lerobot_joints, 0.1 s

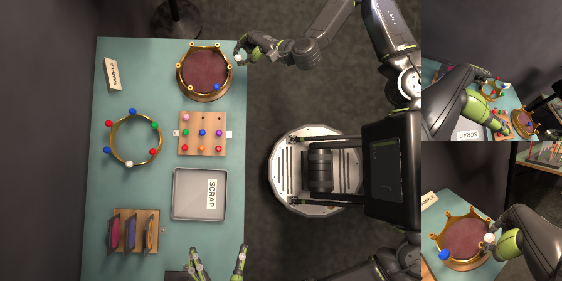R joints 83 74 -74 130 -136 90 -49, 487 -338 147, 56 24 -80, 40 -92 0, 8, tips 15 30 124, 15 62 126, 7 45 63, -10 43 56, -22 42 51. L joints 55 30 2 97 -104 82 -120, 549 191 324, 7 -95 -30, -100 -7 -1, 96, tips 15 12 123, 21 -106 124, 4 -106 125, -13 -107 122, -28 -104 102. Torso joints 360. Camera 568 6 1053, 0 -10 -100, -100 -1 0
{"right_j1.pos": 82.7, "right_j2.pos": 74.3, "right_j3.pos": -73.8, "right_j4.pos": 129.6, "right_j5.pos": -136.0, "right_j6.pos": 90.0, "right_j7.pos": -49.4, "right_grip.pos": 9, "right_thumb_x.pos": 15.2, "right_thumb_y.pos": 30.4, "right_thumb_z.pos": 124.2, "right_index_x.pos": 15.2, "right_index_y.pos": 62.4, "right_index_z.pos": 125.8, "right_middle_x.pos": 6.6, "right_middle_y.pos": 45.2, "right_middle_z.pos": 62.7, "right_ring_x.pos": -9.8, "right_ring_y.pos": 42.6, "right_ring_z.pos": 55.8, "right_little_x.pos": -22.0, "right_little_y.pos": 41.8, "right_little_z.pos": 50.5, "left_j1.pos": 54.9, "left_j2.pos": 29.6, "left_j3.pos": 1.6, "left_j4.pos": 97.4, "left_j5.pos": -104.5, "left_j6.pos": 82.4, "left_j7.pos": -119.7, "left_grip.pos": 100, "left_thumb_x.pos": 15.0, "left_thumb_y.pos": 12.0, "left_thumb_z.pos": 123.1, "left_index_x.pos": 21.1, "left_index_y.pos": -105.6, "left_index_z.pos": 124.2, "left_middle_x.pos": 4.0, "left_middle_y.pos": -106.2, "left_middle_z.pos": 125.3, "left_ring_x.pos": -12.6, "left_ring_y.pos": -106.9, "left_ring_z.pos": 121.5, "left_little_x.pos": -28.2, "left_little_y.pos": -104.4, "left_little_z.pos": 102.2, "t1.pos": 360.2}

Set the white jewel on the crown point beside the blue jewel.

{"right_j1.pos": 82.0, "right_j2.pos": 70.5, "right_j3.pos": -74.4, "right_j4.pos": 126.6, "right_j5.pos": -137.8, "right_j6.pos": 90.3, "right_j7.pos": -48.8, "right_grip.pos": 0, "right_thumb_x.pos": 17.4, "right_thumb_y.pos": 48.0, "right_thumb_z.pos": 118.3, "right_index_x.pos": 18.3, "right_index_y.pos": 45.0, "right_index_z.pos": 120.1, "right_middle_x.pos": 6.6, "right_middle_y.pos": 44.4, "right_middle_z.pos": 63.2, "right_ring_x.pos": -9.9, "right_ring_y.pos": 42.8, "right_ring_z.pos": 55.6, "right_little_x.pos": -21.6, "right_little_y.pos": 41.8, "right_little_z.pos": 50.5, "left_j1.pos": 54.9, "left_j2.pos": 29.5, "left_j3.pos": 1.6, "left_j4.pos": 97.4, "left_j5.pos": -104.5, "left_j6.pos": 82.4, "left_j7.pos": -119.7, "left_grip.pos": 100, "left_thumb_x.pos": 15.0, "left_thumb_y.pos": 12.0, "left_thumb_z.pos": 123.1, "left_index_x.pos": 21.1, "left_index_y.pos": -105.6, "left_index_z.pos": 124.2, "left_middle_x.pos": 3.9, "left_middle_y.pos": -106.2, "left_middle_z.pos": 125.3, "left_ring_x.pos": -12.6, "left_ring_y.pos": -106.9, "left_ring_z.pos": 121.5, "left_little_x.pos": -28.2, "left_little_y.pos": -104.4, "left_little_z.pos": 102.2, "t1.pos": 360.2}
